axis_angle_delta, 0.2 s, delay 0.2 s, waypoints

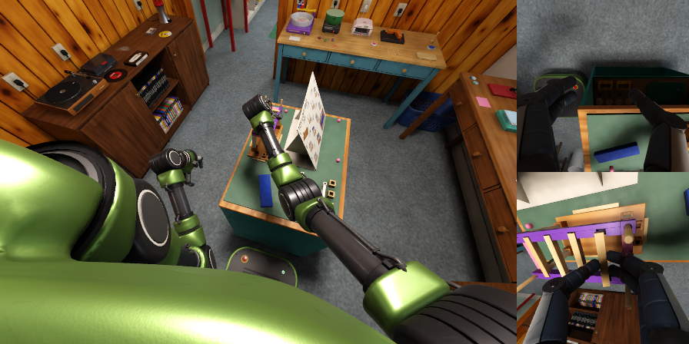R 694 179 193, 23 2 -97, -97 4 -23, 8, tips 0 -12 144, 12 13 146, -12 14 146. L 387 409 117, 3 6 -100, 100 -8 2, 75, tips 0 47 146, 12 -45 147, -12 -46 147. Base. Camera 97 22 835, 47 14 -87, 30 -96 0

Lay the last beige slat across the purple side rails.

right position: -0.4 -0.1 -0.2; rotation: -1.00 0.05 0.01 1.7; gripper: 0.0; thumb: 0.0 0.7 -0.3; index: 0.0 -0.6 -0.2; middle: 0.0 -0.6 -0.2
left position: 0.0 -0.1 0.0; rotation: 0.53 -0.10 -0.84 0.5; gripper: 7.6; thumb: 0.0 0.0 0.0; index: 0.0 0.0 0.0; middle: 0.0 0.0 0.0
base: 0.1 0.0 0.0
